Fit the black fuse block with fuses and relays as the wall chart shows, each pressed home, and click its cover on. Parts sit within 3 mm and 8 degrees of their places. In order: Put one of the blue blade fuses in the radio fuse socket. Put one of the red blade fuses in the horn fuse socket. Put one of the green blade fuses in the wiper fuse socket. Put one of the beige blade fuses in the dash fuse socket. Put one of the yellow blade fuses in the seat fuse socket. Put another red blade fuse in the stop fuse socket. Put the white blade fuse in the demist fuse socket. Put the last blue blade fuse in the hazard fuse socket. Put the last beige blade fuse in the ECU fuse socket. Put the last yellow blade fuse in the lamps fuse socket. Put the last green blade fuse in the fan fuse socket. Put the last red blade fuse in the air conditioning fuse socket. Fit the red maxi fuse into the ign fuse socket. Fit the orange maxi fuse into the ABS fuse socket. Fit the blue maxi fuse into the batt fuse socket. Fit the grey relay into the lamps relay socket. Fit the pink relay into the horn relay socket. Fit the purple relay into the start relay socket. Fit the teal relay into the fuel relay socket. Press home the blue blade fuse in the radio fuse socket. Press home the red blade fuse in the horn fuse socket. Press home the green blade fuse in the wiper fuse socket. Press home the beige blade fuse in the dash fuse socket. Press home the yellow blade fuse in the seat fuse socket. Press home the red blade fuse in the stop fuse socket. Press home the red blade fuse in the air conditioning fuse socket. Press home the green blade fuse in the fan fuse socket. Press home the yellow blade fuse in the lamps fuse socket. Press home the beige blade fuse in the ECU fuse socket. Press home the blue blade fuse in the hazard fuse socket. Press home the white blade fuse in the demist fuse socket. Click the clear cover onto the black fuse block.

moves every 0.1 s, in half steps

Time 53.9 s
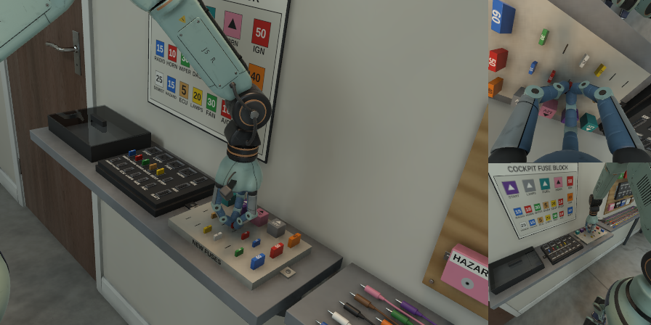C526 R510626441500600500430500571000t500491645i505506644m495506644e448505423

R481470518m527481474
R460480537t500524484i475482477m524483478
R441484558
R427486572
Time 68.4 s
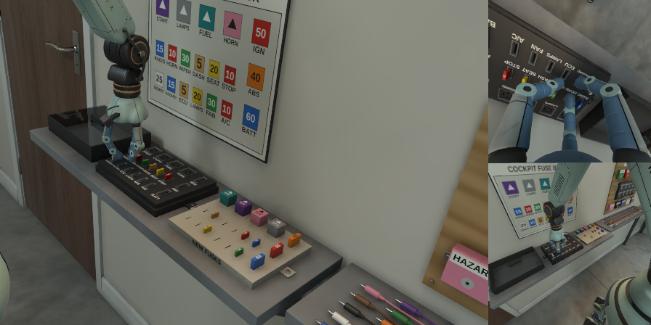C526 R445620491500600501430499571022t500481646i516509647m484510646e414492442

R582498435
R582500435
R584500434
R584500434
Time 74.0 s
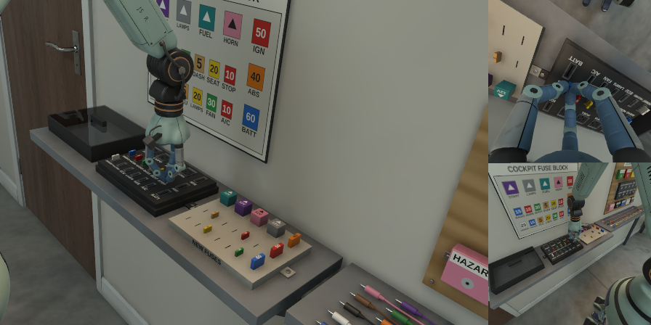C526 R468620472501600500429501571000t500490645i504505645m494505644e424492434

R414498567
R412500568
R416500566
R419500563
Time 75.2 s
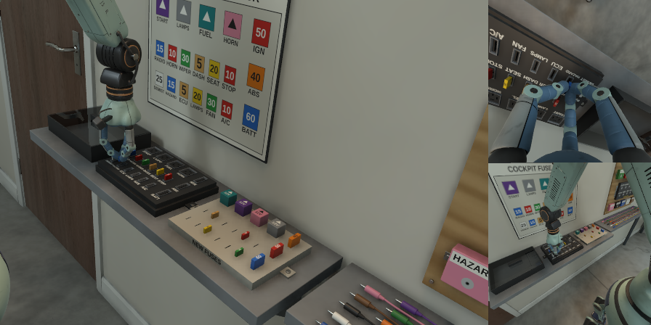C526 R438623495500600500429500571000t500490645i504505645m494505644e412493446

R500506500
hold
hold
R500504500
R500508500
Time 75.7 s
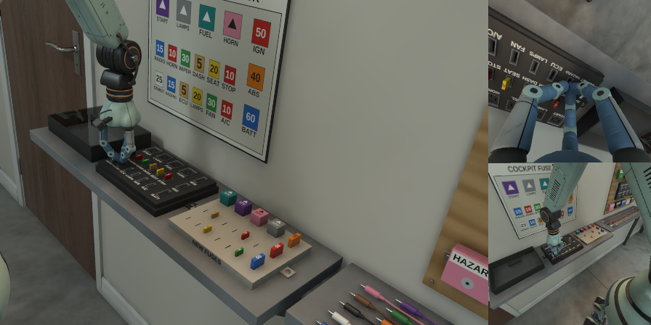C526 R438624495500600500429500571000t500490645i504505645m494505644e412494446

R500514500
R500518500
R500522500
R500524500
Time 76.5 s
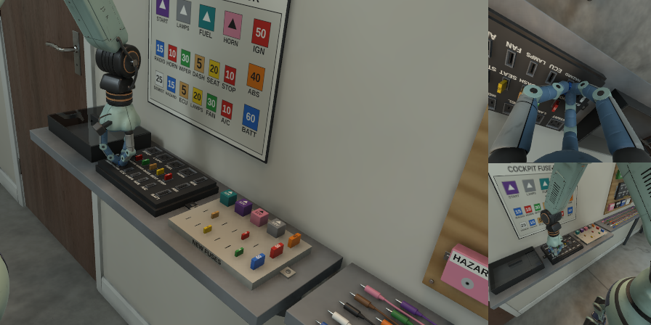C526 R438626495500600500429500571000t500491644i504505644m494505643e413495447

R500504500t500500501i499500500m501500500
R500502500t500498500i501501500m499501500
R500500500t500497500i503502500m497502500
Rt500494499i507503500m495502500
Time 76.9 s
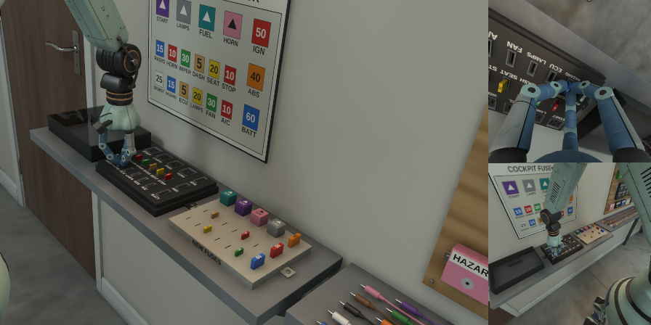C526 R438626495500600500429500571007t500487645i507507645m492507644e412495447

R500498500t500492500i508503500m494502501
Rt500494501i508502501m494502502
R500496500t500498502m495501502
R500494500i504500501
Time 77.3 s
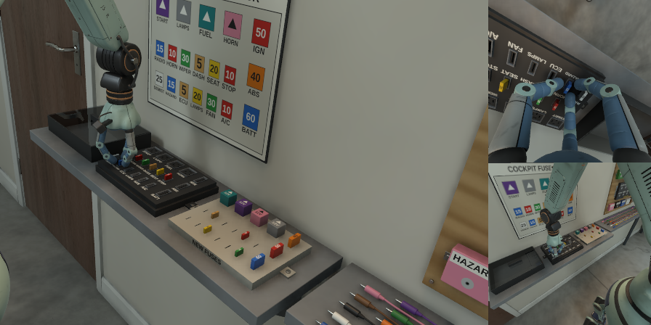C526 R438625495500600500429500571020t500481646i515509646m485509646e412494447

R500488500
R500482500
R500478500
R500482500
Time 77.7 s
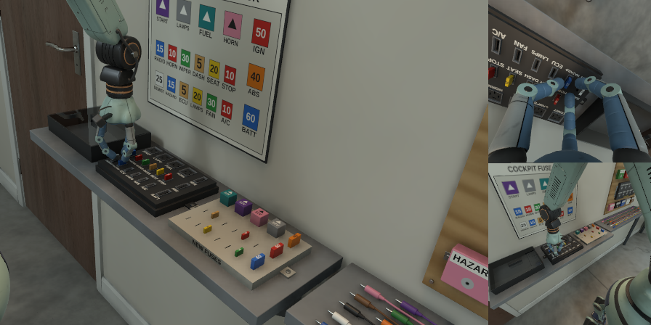C526 R438621495500600500429500571021t500481647i516509646m485509646e411493445

R502490497
R521494486m499501500
R541496471
R561498456
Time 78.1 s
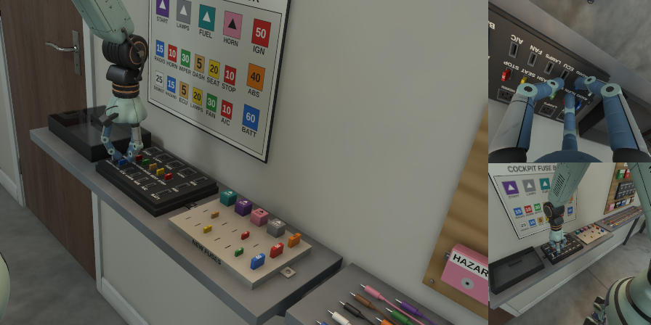C526 R444620491500600500429500571022t500481647i516509646m484510646e412492443

R576498446
R582498442
R583498441
R582498442
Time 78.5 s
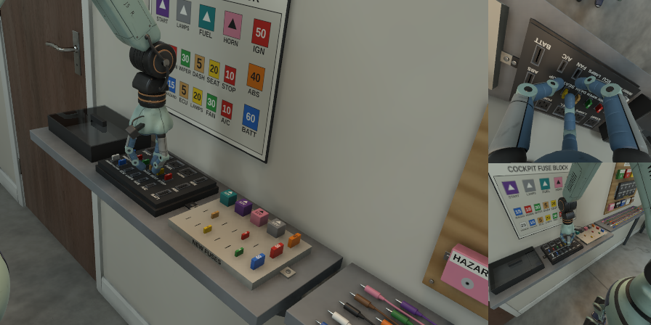C526 R461620479500600500429499571022t500481647i516509646m484510646e419492437

R583500441
R583502441
R583502441
R582502442
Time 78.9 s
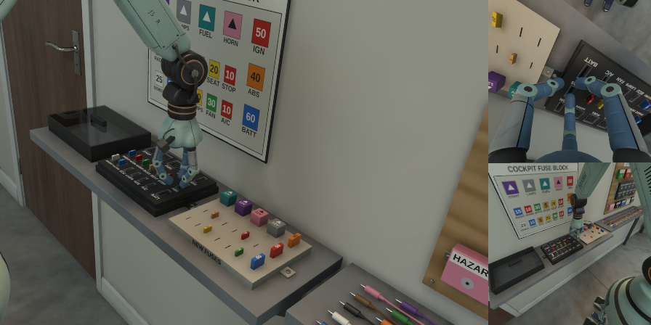C526 R480620466500600500429499571022t500481647i516509646m484510646e428494433

R582504442
R576506446
R570506451
R554508461
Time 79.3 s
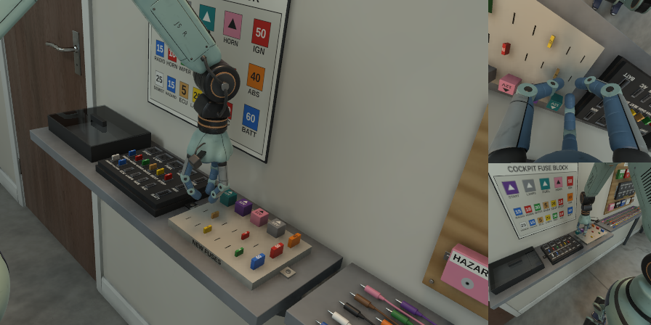C526 R496621454500600500429499571022t500481647i516509646m484510646e437498429

R537508473
R518510487
R505514497
R500514500
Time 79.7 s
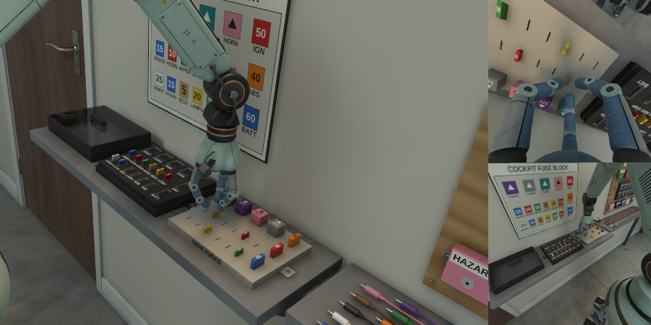C526 R499624452500600500429500571022t500481647i516509646m484510646e441500428

R500512500
hold
hold
R499500502
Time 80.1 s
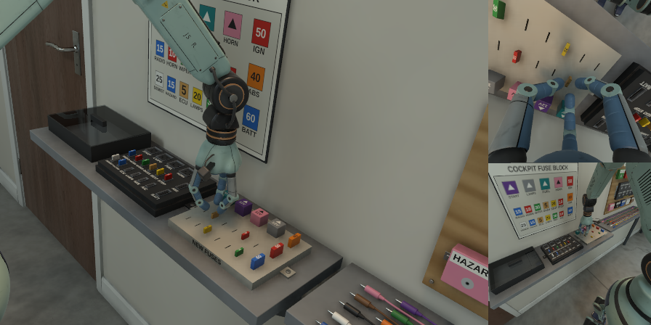C526 R499625452500600500429500571022t500481647i516509646m484510646e441501428

hold
hold
hold
R500508500
R500518500
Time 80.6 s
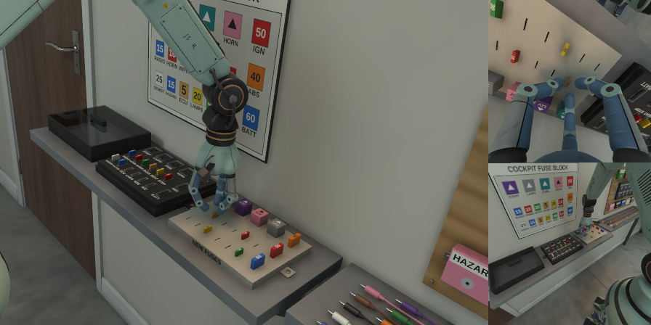C526 R499626452500600500429500571022t500481647i516509646m484510646e441501428

R500520500
R500516500t500506499i496498500m504498500
R500510500
R500506500t500505500m504497500
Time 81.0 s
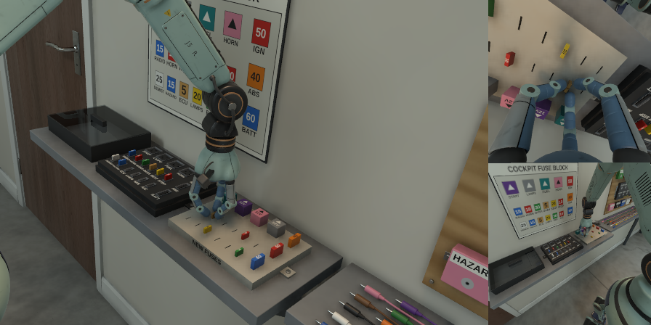C526 R499629452500600500429500571014t500486646i514508646m486508646e443503429

Rt500504500i496498500m504497500
Rt500504500i496498500m504497500
Rt500505500m504497500
Rt500506497i492496496m508495496
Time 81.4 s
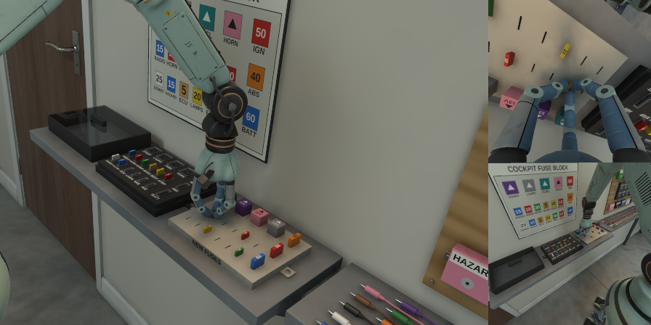C526 R499629452500600500429500571009t500489647i511507647m489507647e443503429

Rt500519488i476486482m524486482
Rt500530477i465479465m535479465
Rt500533473i467478463m533478463
R500498500t500533473i467478463
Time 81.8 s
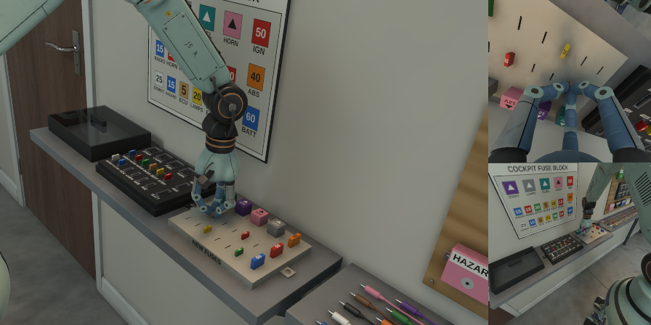C526 R499629452500600500429500571000t500491645i505506643m495506644e443503429

R500494500t500532475i467478464m533478463
R500482500
R495470503
R478472515
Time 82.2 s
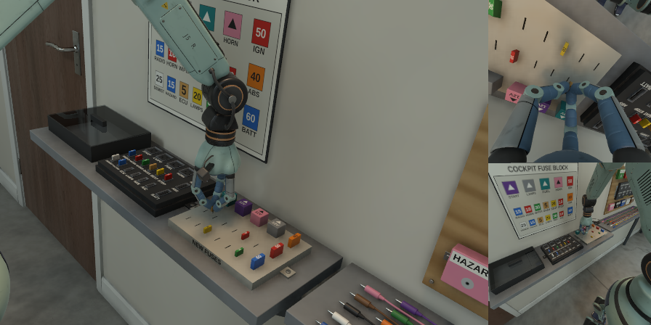C526 R498625452500600500430500571000t500491645i505506643m495506644e441501428

R456482529
R435486546
R421488554
R414488559
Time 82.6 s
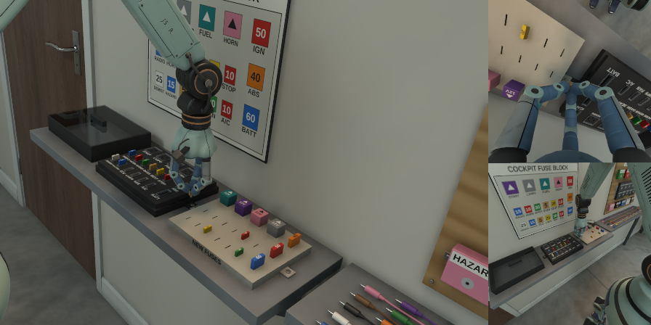C526 R483622463501600500429501571000t500491645i505506643m495506644e433496431

R414488559
R414492559
R413496558
R413498558
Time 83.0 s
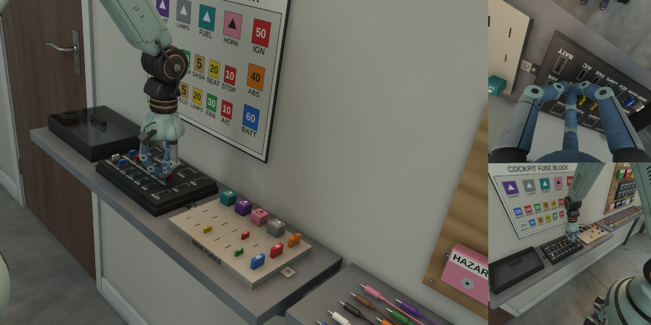C526 R464620475501600500430501571000t500491645i505506643m495506644e423492435

R413498558
R419498556
R425500553
R443504539
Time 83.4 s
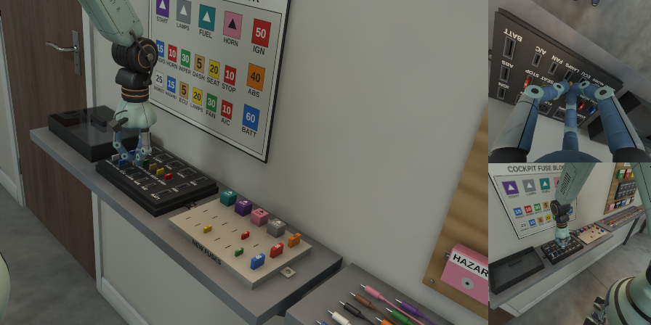C526 R447620487501600500429501571000t500491645i505506643m495506644e415491440

R458506528
R479510514
R495512503
R500512500
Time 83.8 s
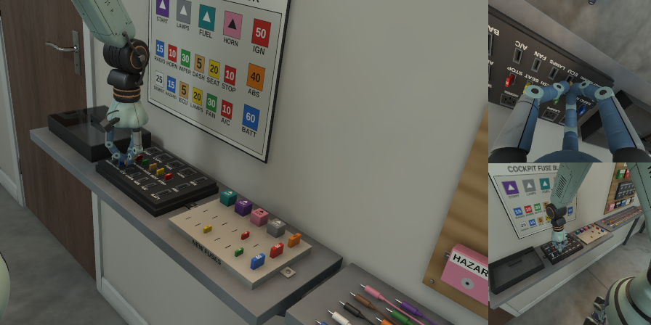C526 R443622490500600500429500571000t500491645i505506643m495506644e413492442

R500512500
R500510500
hold
R501502498
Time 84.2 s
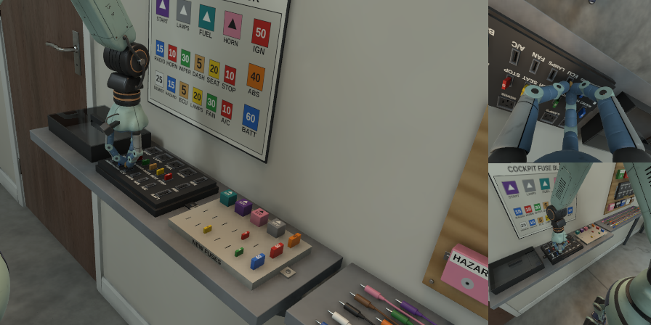C526 R443624490500600500429500571000t500491645i505506643m495506644e414493443

hold
hold
hold
R502504501
R502508501
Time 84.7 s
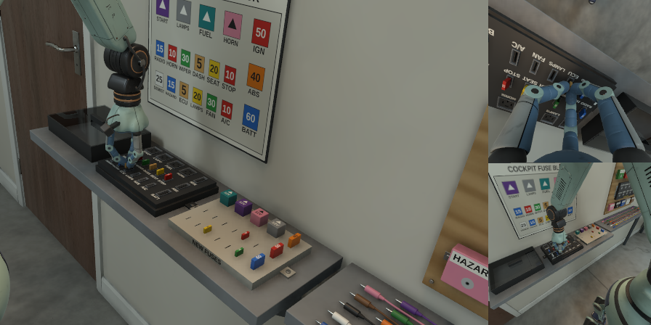C526 R444625490500600500429500571000t500491645i505506643m495506644e414493444

R500514500
R500518500
R500522500
R500524500t500531476
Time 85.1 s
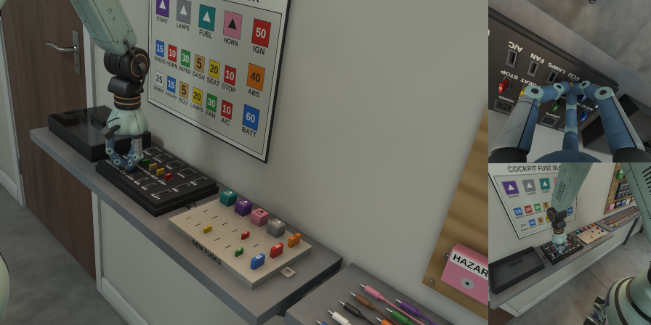C526 R444626490500600500429500571000t500492644i505506643m495506644e415494445

R500524500
hold
hold
R500512500t500524483i473482475m527482475
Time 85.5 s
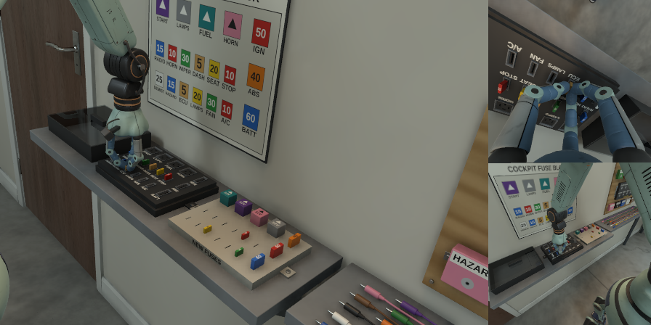C526 R444627490500600501429500571000t500492644i505506643m495506643e415494445

R500504500t500509495i490493493m510493493
R499502502t500499500i501500500m499500500
R499500502t500497500i502501500m498501500
R500498500t500496500i504502500m496502500
